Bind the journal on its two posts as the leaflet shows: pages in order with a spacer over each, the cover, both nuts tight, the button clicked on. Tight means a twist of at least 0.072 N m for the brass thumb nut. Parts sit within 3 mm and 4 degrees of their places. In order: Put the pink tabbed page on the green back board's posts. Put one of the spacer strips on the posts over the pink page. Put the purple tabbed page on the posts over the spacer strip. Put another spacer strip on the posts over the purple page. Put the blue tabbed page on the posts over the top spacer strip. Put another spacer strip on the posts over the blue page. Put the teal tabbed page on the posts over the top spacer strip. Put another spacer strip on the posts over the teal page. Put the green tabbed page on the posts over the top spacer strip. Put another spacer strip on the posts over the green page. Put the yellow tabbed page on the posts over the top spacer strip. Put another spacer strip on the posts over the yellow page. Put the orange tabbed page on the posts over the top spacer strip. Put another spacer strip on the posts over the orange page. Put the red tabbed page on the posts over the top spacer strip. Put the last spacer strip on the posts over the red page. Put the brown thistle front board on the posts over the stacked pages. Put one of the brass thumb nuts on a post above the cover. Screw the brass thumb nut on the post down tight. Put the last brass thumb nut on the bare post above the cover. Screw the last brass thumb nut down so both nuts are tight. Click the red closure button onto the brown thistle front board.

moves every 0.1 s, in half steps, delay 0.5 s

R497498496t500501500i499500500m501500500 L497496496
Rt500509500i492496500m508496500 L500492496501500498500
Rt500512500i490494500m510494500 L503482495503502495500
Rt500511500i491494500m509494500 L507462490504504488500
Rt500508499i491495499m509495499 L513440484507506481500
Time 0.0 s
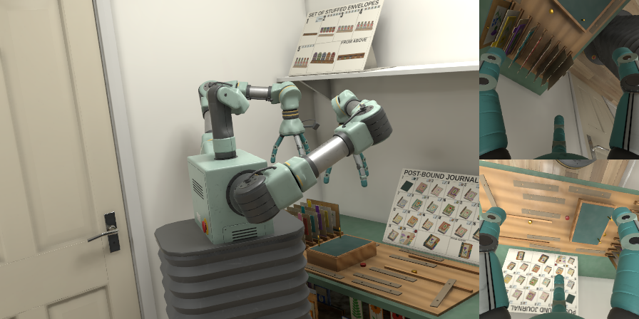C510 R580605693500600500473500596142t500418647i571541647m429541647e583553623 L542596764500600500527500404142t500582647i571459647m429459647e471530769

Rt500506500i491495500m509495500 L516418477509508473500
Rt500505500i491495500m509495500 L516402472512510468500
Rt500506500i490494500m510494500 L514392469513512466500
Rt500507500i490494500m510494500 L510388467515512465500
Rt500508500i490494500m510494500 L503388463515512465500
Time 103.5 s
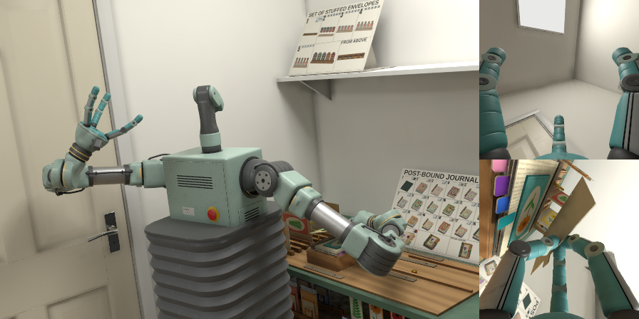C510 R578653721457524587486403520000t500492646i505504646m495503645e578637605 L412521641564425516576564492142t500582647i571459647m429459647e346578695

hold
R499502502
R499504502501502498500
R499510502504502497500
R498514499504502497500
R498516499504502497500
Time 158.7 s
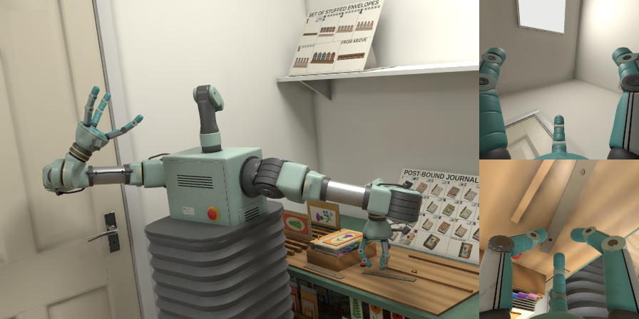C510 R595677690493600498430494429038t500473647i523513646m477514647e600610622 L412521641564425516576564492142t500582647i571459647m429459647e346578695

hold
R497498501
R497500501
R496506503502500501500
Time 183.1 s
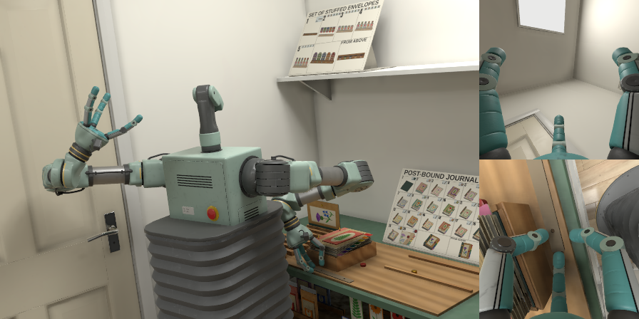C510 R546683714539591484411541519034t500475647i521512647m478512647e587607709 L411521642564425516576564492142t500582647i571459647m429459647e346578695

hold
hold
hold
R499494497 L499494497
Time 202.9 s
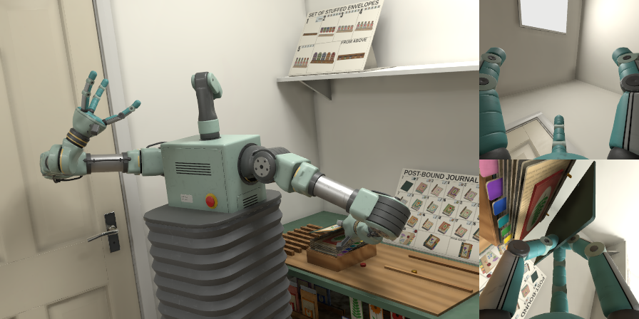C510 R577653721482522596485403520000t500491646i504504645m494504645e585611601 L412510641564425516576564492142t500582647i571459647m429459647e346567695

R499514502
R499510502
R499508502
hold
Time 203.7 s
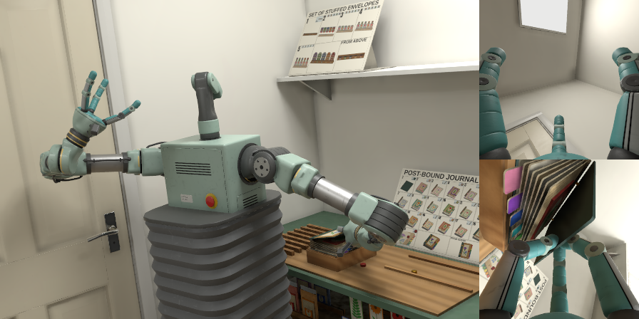C510 R577658721481522596484403519000t500491646i504504645m494504645e584614602 L412510641564425516576564492142t500582647i571459647m429459647e346567695

Rt500499500i501500500m499500500
Rt500498500i502501500m498501500
Rt500497500i502501500m497501500
Rt500497499i503501499m497501499
Rm498501500
Ri502501500
hold
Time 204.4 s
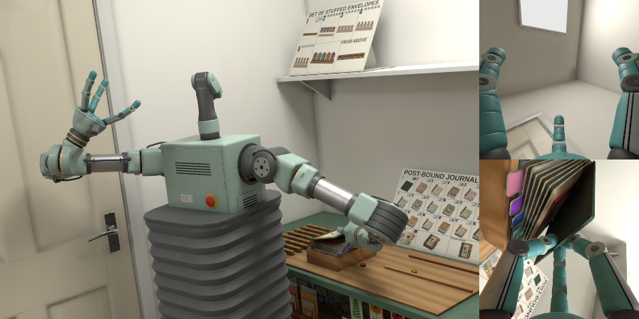C510 R577658721481522596484403519002t500489647i506505646m493505646e584615602 L412510641564425516576564492142t500582647i571459647m429459647e346567695

R500498500
R504498497
R508498488
R516498481
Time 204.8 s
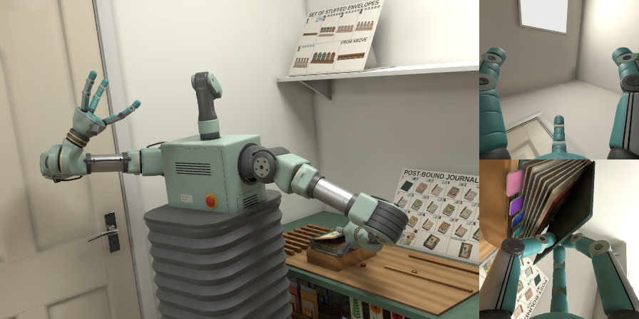C510 R577658721481522596484403519008t500486646i508506645m490506645e584615602 L412510641564425516576564492142t500582647i571459647m429459647e346567695

R523498473
R527498473
R527498482500496496500i501501500
R525498495496490491500i503501500m498501500
R526496506489480478500t500500501i503501501m498501501
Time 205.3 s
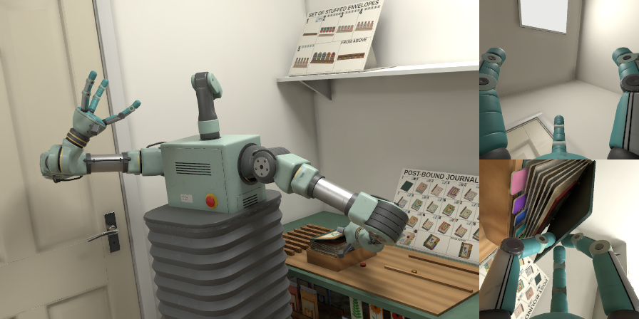C510 R577658720481522596484403519009t500485646i509506646m490506645e584614601 L412510641564425516576564492142t500582647i571459647m429459647e346567695

R528494512480470465500t500495501i507503501m494503501
R528494512476464459500t500490501i510505501m490505501e542450537
R524494510475462456500i509505500e534460535
R519496507473462457500i506503500e527472534
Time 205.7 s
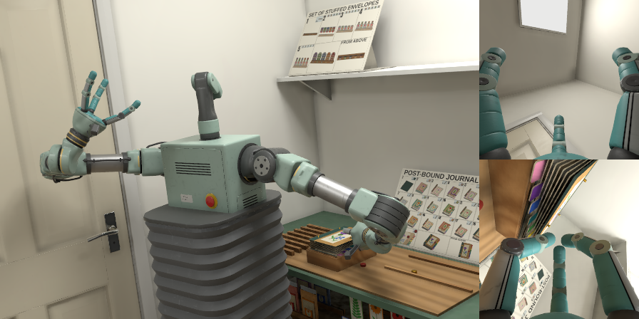C510 R582658715480522595483403519010t500485646i509507646m490506645e584610599 L412510641564425516576564492142t500582647i571459647m429459647e346567695

R522498505471458451500m497502500
R529500501467452445500
R541508490466448440500
R557516471462444434500
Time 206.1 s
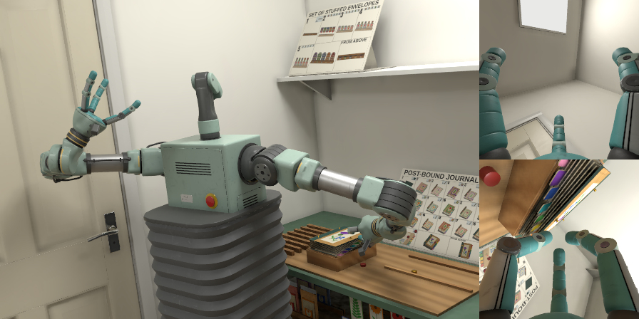C510 R586658717471535589464410524021t500481647i515509646m485509646e591602605 L412510641564425516576564492142t500582647i571459647m429459647e346567695

R573528450461442431500
R586536432459440430500
R592544421458440432500
R594546417458440432500
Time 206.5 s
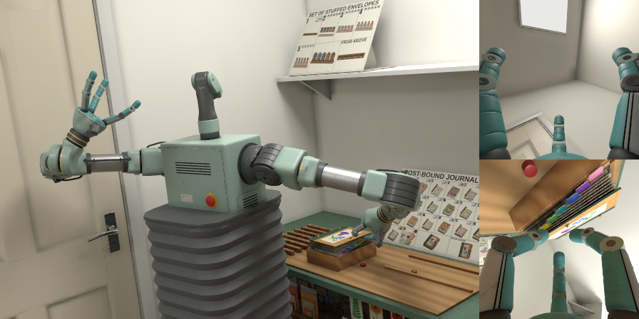C510 R591659717463561570431432523033t500475647i521512647m479512646e596598611 L412510641564425516576564492142t500582647i571459647m429459647e346567695

R584542424464444439500
R568534436470454449500
R548528455479466462500
R524528474487480478500
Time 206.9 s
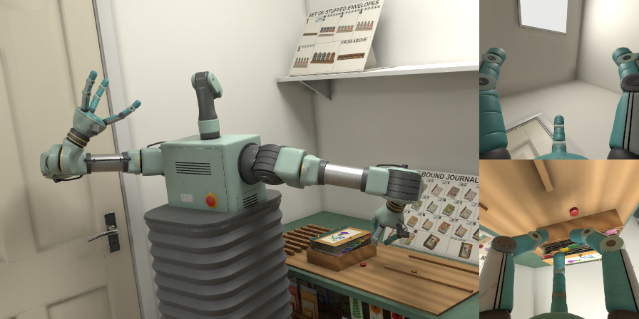C510 R604665707475588541405470506034t500475647i521512647m478513646e599595617 L412510641564425516576564492142t500582647i571459647m429459647e346567695

R510522489
R502514496497498496500
hold
hold
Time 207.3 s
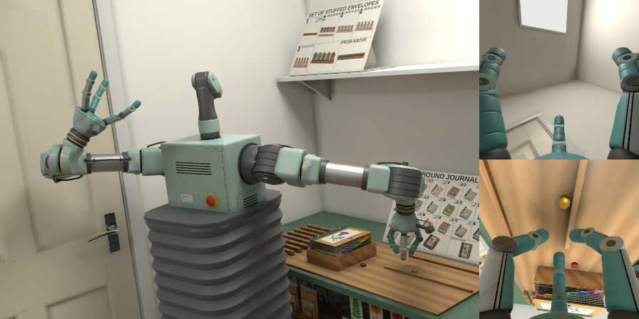C510 R619673693499599517403503478034t500475647i521512647m478513646e601594619 L412510641564425516576564492142t500582647i571459647m429459647e346567695

hold
hold
hold
R497496501
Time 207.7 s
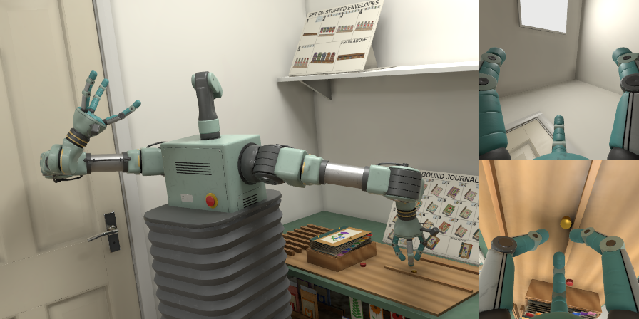C510 R622676690505599513404508472034t500475647i521512647m478513646e600595619 L412510641564425516576564492142t500582647i571459647m429459647e346567695

hold
R497496501
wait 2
R497504501
R496510500
R496518500
R496522500
R497520501
R497516501
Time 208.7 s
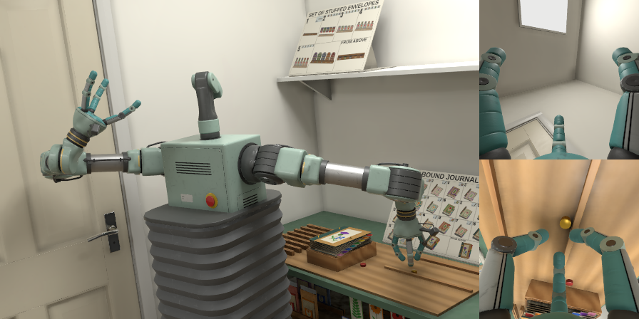C510 R622676690505599513404508472034t500475647i521512647m478513646e600595619 L412510641564425516576564492142t500582647i571459647m429459647e346567695

R499508502
R499502502
R504498506
R509498509
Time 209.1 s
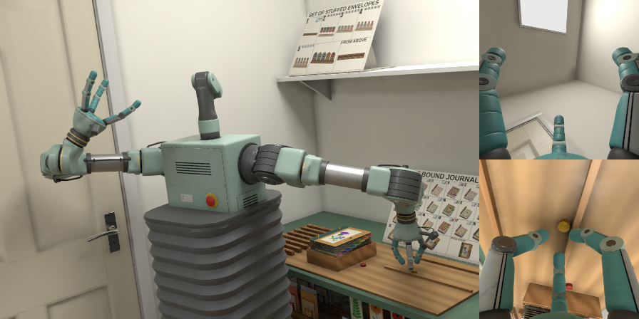C510 R621680690505599513404508472034t500475647i521512647m478513646e600596620 L412510641564425516576564492142t500582647i571459647m429459647e346567695

R512498511
R511498510
hold
hold
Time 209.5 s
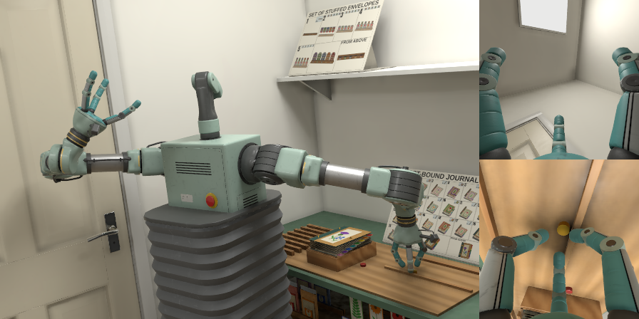C510 R621682690505599513404508472033t500475647i521512646m478513646e600597620 L412510641564425516576564492142t500582647i571459647m429459647e346567695

hold
Ri501500500
R499496502
R497488501
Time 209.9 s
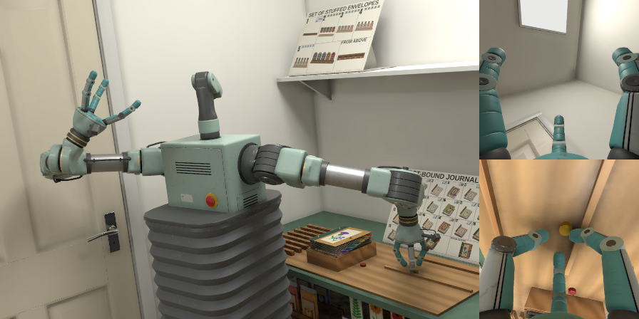C510 R623682692505599513404508472033t500475647i521512646m478513646e601598622 L412510641564425516576564492142t500582647i571459647m429459647e346567695

R496478498
R497468496500498500500
R499466493498494499500
R504474488493484501500
R507486486490470502500t500504500i497498500m503498500
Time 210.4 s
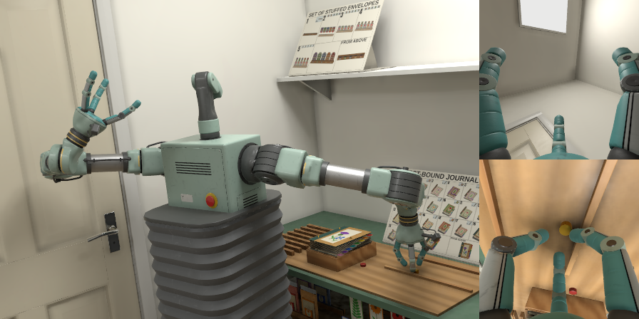C510 R624682692505599513404508472034t500475647i522512646m478513646e601598622 L412510641564425516576564492142t500582647i571459647m429459647e346567695

R508496484485456503500t500504499i496498499m504498499
R508500488483448503500t500511495i487493494m513492494
R505508494483454503500t500503499i497499499m503498499
R504514497488466501500t500508497i491495496m509495496
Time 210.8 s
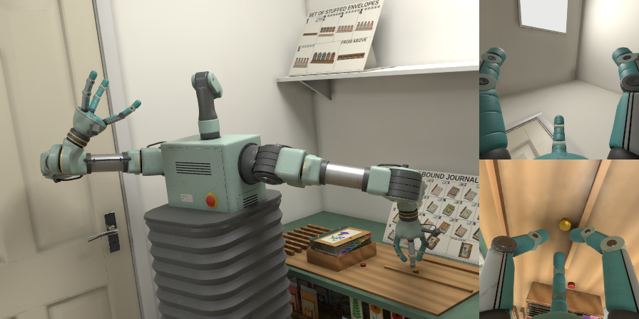C510 R624677691505599512405508470034t500475647i522512646m478513646e601596621 L412510641564425516576564492142t500582647i571459647m429459647e346567695

R498514499493482501500t500496503i504502504m495503504
Rt500501500i497498500m503499500
Rt500494502i506503503m494503503
hold
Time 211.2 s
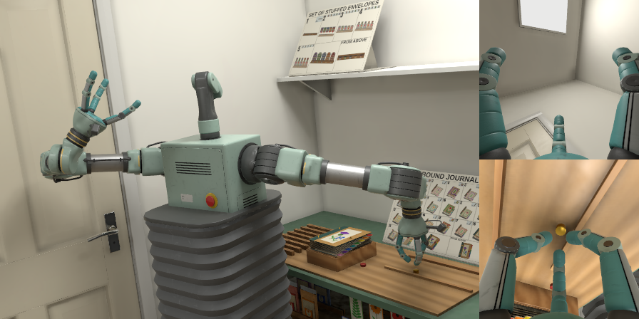C510 R625676688501600504416503446017t500483644i515508644m486508644e602595623 L412510641564425516576564492142t500582647i571459647m429459647e346567695

hold
R499504502t500499501i502501501
R500512504500498500500
R500522504
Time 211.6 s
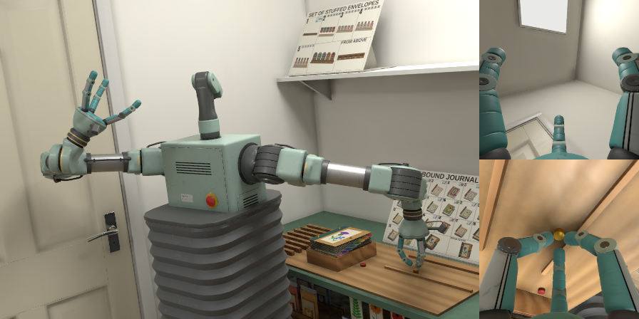C510 R625679688500600500423500436017t500483645i514508645m486508645e603596626 L412510641564425516576564492142t500582647i571459647m429459647e346567695

R498524504t500504500i496498500m503499500
R497522501t500505500m504498500e501504507
R497516501t500505500i495497500
Rt500505500i495497500m504498500
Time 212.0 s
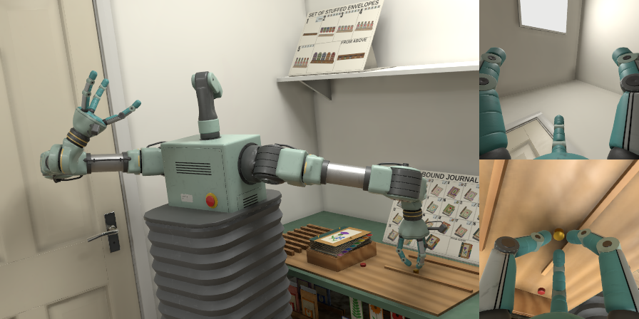C510 R625679688500600500423500436025t500479646i518510647m482510646e603596626 L412510641564425516576564492142t500582647i571459647m429459647e346567695

Rt500505500i495497500m504498500
Rt500501500i498499499m501500500
Rt500504497i494497496m505497497
Rt500507496i490494494m509495495
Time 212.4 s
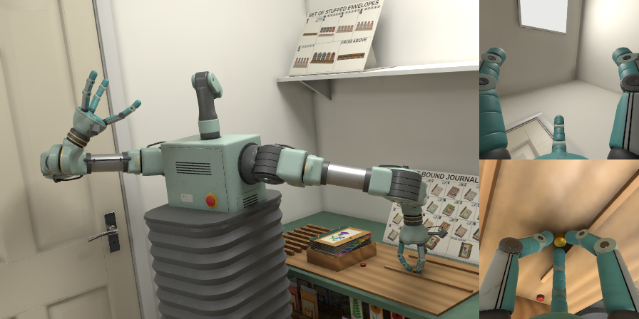C510 R625684688500600500423500436019t500483647i515509647m485509646e603598627 L412510641564425516576564492142t500582647i571459647m429459647e346567695

Rt500509495i488493493m511494494
Ri489494494
R500492500
R500484500
R500468500500498500500
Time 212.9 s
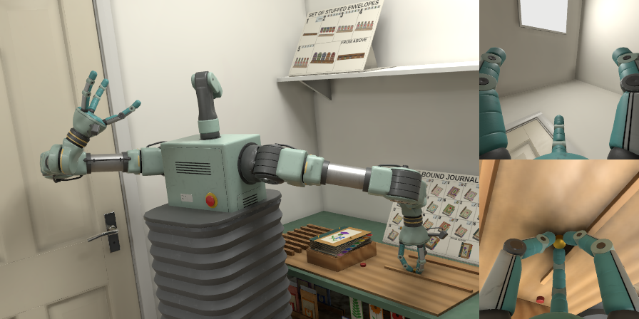C510 R625684688500600500423500436014t500485647i513507647m486508647e603598628 L412510641564425516576564492142t500582647i571459647m429459647e346567695

R497446501500494500500
R496420503501480498500
R493398505501460498500
R479398514500430500500
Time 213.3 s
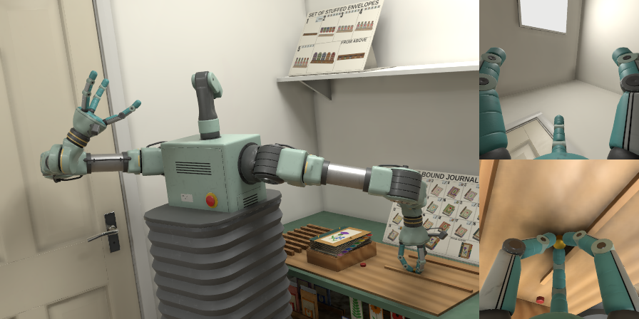C510 R625684688500600500423500436013t500487646i513507646m487507646e603598628 L412510641564425516576564492142t500582647i571459647m429459647e346567695

R459418528500404500500
R433448547497382501500
R412468563498374499500
R397480575498368499500
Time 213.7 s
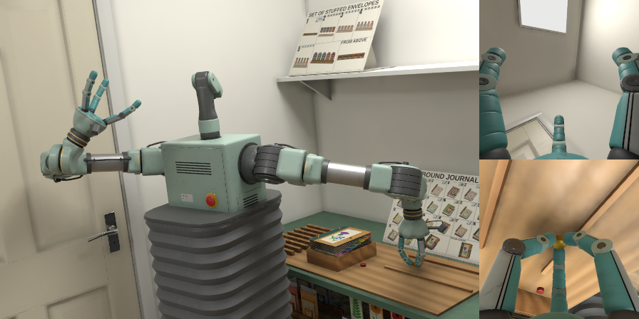C510 R626679688500600500425500434013t500487646i512507646m487507646e603595626 L412510641564425516576564492142t500582647i571459647m429459647e346567695

R388482580500368500500
R385484581499368502500
R385484581499370502500e516488591
R386484579500370500500
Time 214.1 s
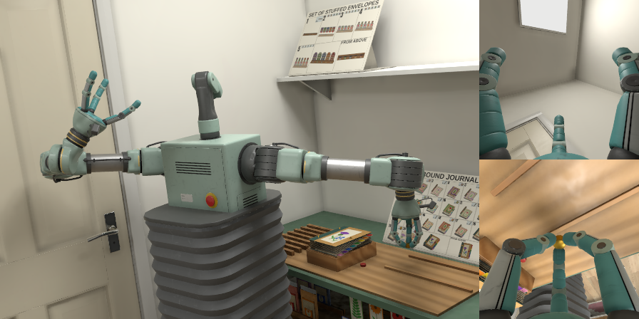C510 R620662692500600501469501405013t500487646i512507646m487507646e604589625 L412510641564425516576564492142t500582647i571459647m429459647e346567695

R386484579500368500500
R385482581500368500500
R385484581499368502500
R386484579499370502500
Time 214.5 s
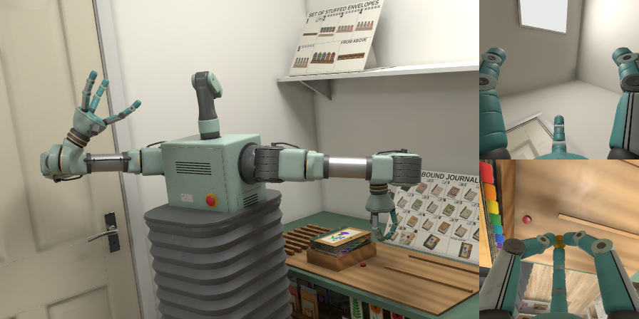C510 R601659706500600500547500412013t500487646i512507646m487507646e606589637 L412510641564425516576564492142t500582647i571459647m429459647e346567695

R389484576499372502500
R400484568502386501500
R417486557502406501500
R442496538502434501500
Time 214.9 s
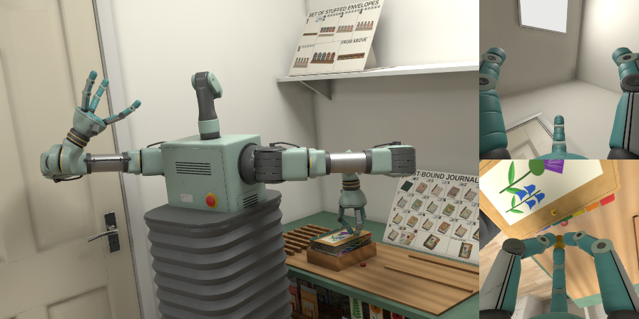C510 R581657720501600500596500473013t500487646i512507646m487507646e608586657 L412510641564425516576564492142t500582647i571459647m429459647e346567695

R467506521500462500500
R485512508499482502500
hold
hold
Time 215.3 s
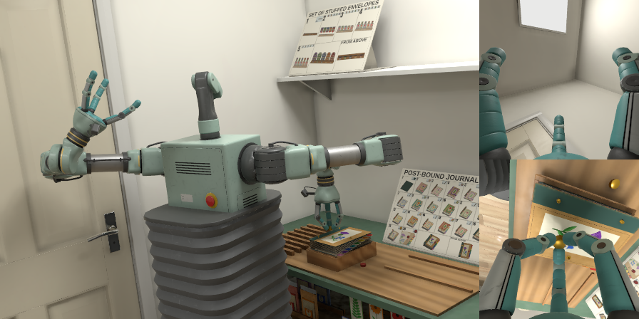C510 R562654734500600500588500548012t500487646i512507646m487507646e604581680 L412510641564425516576564492142t500582647i571459647m429459647e346567695

hold
hold
hold
hold
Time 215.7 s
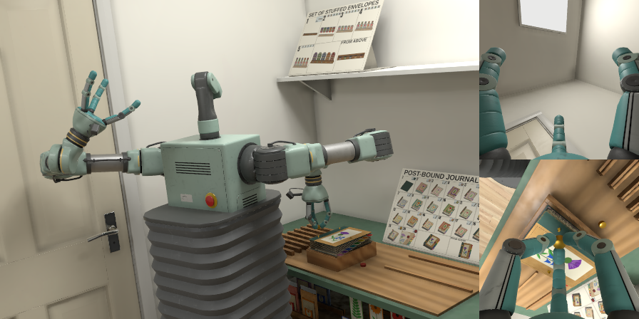C510 R554655739500600500569500573012t500487646i512507646m487507646e601580690 L411510642564425516576564492142t500582647i571459647m429459647e346567695

R500498496
hold
Rt500507497m511495494
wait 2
R499504497501500498500
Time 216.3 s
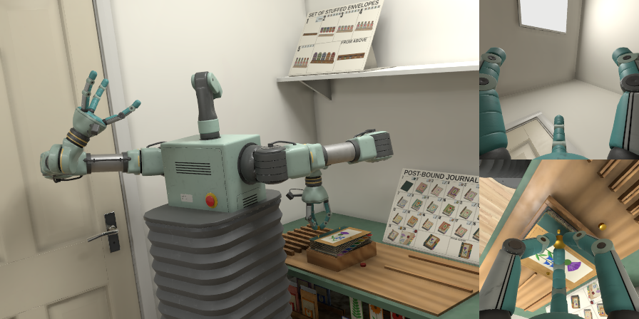C510 R554655740499600500568501573013t500487646i512507646m487507646e601580690 L412510641564425516576564492142t500582647i571459647m429459647e346567695

R499510497502500496500
R499518497
R498522499501500494500
R498520499
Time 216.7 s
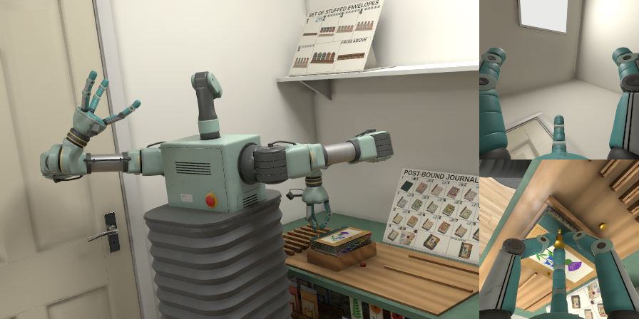C510 R554655739499600500568501573013t500486646i513507646m487508646e601581689 L412510641564425516576564492142t500582647i571459647m429459647e346567695

R498516499
R498510499
R499508497
R499506497
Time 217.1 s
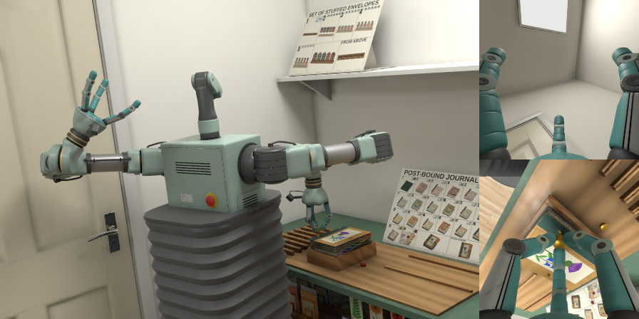C510 R554657739500600500568500573013t500486646i513507646m487508646e601581690 L412510641564425516576564492142t500582647i571459647m429459647e346567695

R499504497
hold
hold
R500500500500544500500t500509496i487493493m512493493
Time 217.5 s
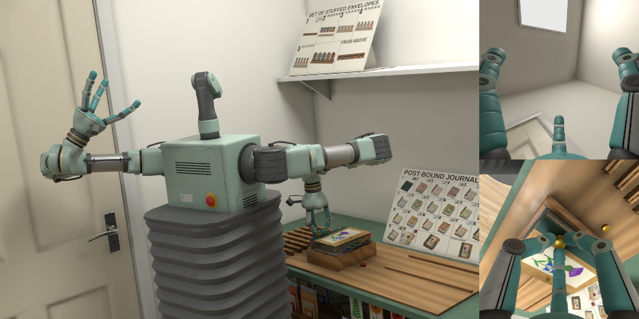C510 R554661739503600500568498573013t500486646i513507646m487508646e600583691 L412510642564425516576564492142t500582647i571459647m429459647e346567695

R500500500500588500500t500510495i485492492m514492492
R500500500500624500500
R500498500501630498500t500511495i485493492e497548492
R500498500501630498500
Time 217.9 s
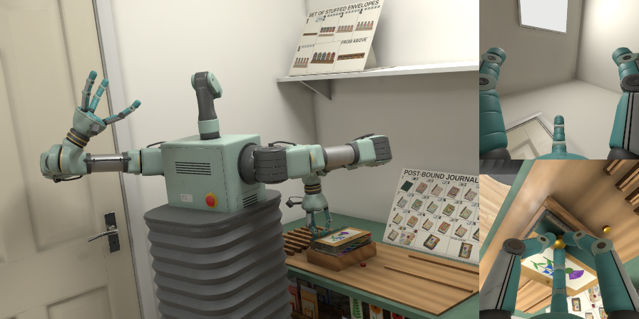C510 R554662739503600500568498573012t500486646i513507646m487508646e600584691 L412510642564425516576564492142t500582647i571459647m429459647e346567695

R500498500500630500500
R502498501500630500500
R502498501500630500500
R502498501501630498500
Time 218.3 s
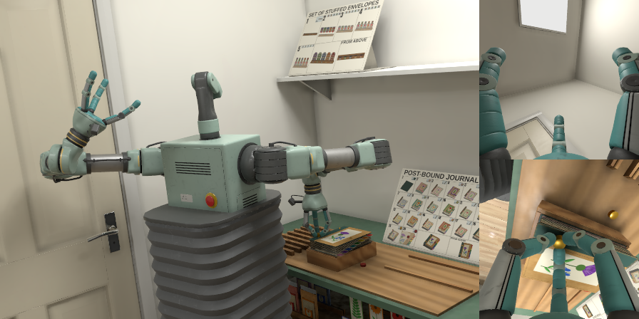C510 R554662739503600499587498549012t500486646i513506646m488507646e600588691 L411510641564425516576564492142t500582647i571459647m429459647e346567695

R502500501501630498500
R501500498500630500500e492550485
R501498498500630500500
R501498498500630500500
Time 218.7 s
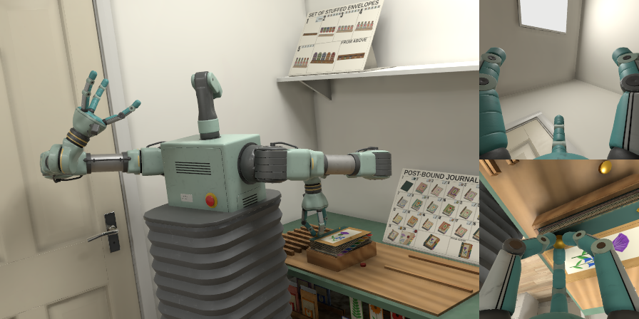C510 R554662739501600497593498462012t500487646i512507646m487507646e599596689 L412510641564425516576564492142t500582647i571459647m429459647e346567695

R501498498500630500500e492532489
R501500498500630500500e496518489
R501498498500630500500e500508491
R501498498498630499500e501504494
